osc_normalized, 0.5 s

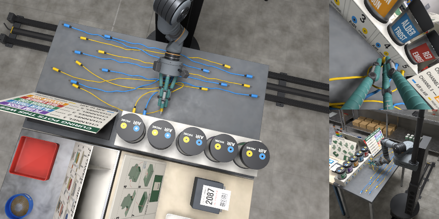R 543 25 63, 86 -2 -50, 50 -1 86, 15. Base. Camera 773 46 1058, -20 -1 -98, -19 98 3

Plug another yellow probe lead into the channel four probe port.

[0.031, -0.006, -0.056, 0.001, -0.006, -0.002, 0.99, 0.000, 0.000, 0.000]
